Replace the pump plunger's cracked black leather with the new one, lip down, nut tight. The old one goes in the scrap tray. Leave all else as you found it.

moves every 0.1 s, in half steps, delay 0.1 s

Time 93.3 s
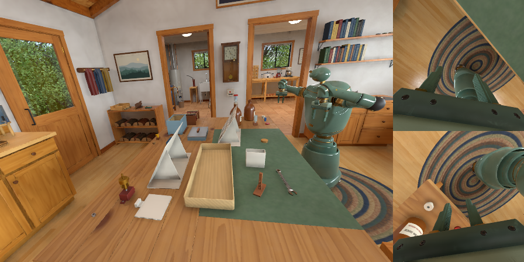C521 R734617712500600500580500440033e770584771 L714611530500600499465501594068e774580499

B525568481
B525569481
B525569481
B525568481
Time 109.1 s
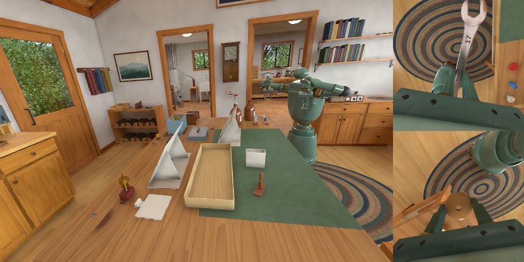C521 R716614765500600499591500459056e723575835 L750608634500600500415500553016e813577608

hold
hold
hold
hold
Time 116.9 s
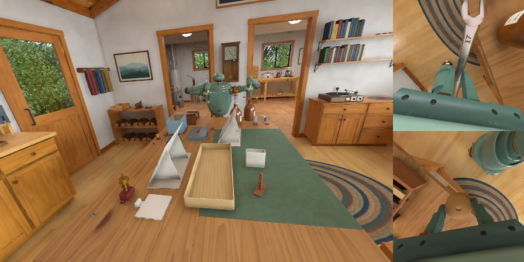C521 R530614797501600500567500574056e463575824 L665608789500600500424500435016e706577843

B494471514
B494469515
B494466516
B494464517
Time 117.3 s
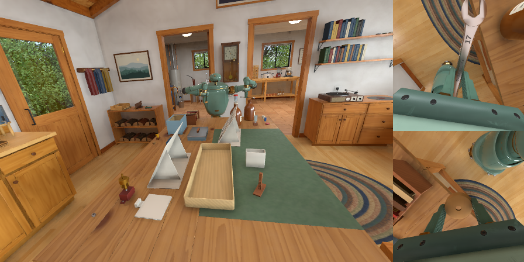C521 R521614798500600500563500577056e453575822 L657609796500600500427500431016e695577853

B493462518
B492459520
B492457521
B492455521
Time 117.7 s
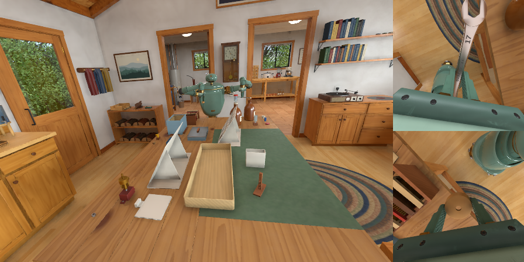C521 R510614799500600500559500581056e441575818 L645609805500600500431500427016e680577864

B492453522
B491451523
B491449524
B491447525
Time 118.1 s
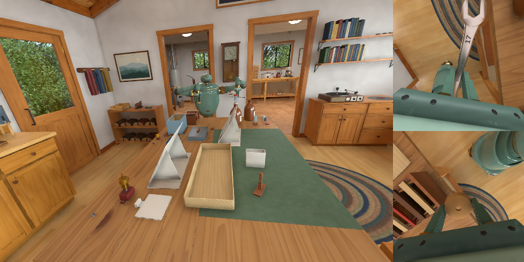C521 R497614798500600500553500585056e425575813 L631609814500600500437500423016e661577876

B490446526
B490445526
B490443527
B490442528
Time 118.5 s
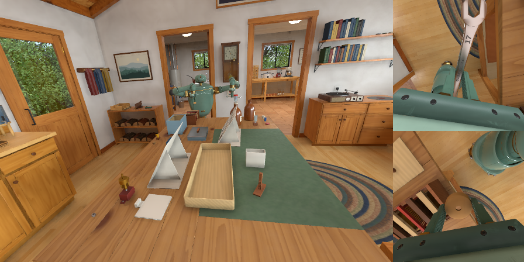C521 R481614797500600500546500589056e409575806 L614609824500600500443500418016e639577888

B490441528
B490439528
B490438529
B489438529
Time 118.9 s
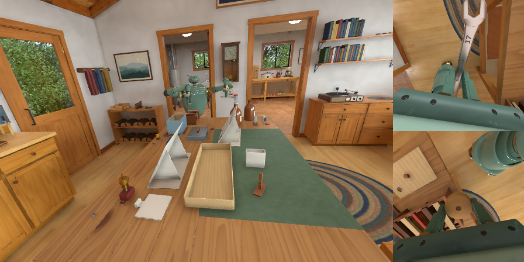C521 R464614794500600500538500593056e391575797 L594609833500600500451500413016e613577898

B489438530
B489437530
B489436530
B489435530
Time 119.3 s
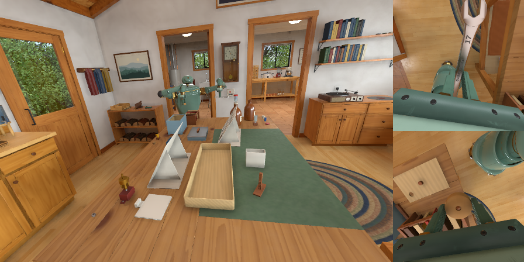C521 R447614790500600500529500596056e374575786 L573609840500600500459500409016e585577907

B489435530
B489436531
B489436531
B489435530
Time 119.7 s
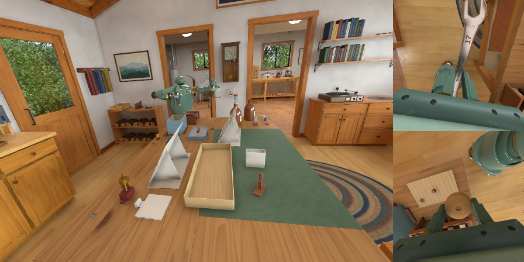C521 R430614784500600500520500598056e357575773 L550609846500600500468500405016e556577914

B489436530
B489436530
B489437530
B490438530
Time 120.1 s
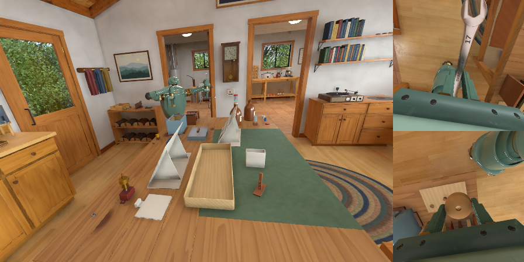C521 R413614776500600500511500599056e342575758 L527609849500600500477500403016e527577917

B490438529
B489439529
B489440528
B490441528
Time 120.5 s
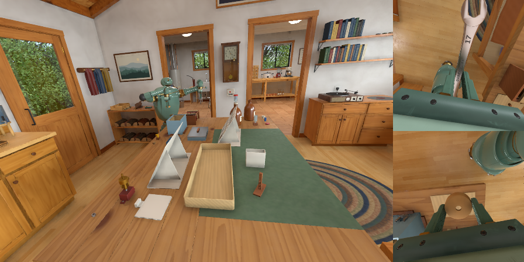C521 R398614767500600500502500600056e329575743 L505609850500600500486500401016e499577918

B490442528
B490444527
B491445526
B491446525
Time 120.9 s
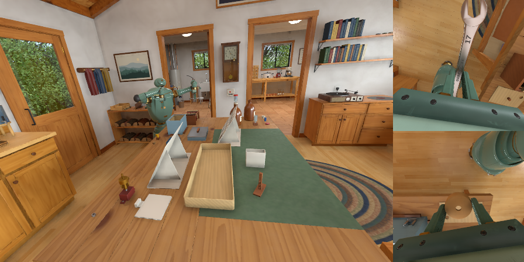C521 R385614758500600500493500600056e319575728 L484608849500600500494500400016e473577917

B491448524
B491450523
B491452523
B492454522
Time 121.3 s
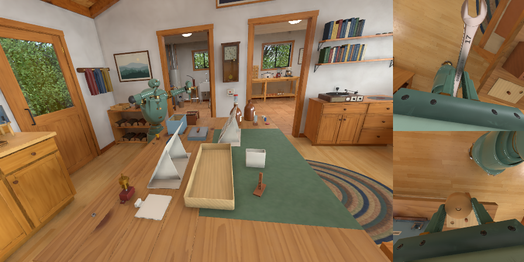C521 R374614748500600500486500599056e310575714 L466609847500600500502500400016e450577914

B492456521
B492458520
B493460519
B493463518
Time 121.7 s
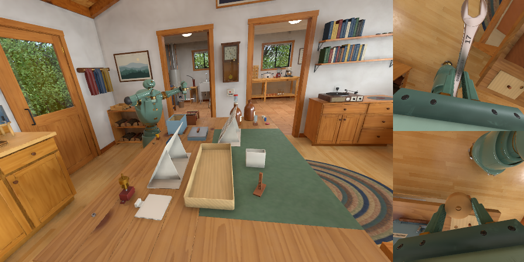C521 R365614739500600500479500598056e304575701 L450608844500600500508500400016e431577910

B493465516
B494467515
B495469515
B495472513
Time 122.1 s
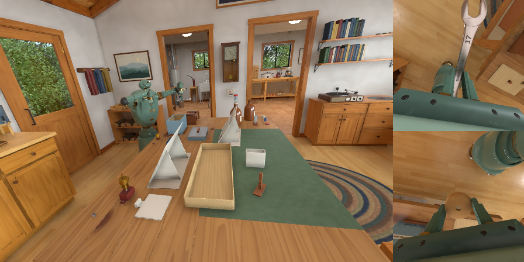C521 R358614732500600500474500597056e299575691 L438608841500600500513500401016e416577906

B495475512
B496477511
B496480510
B496483508
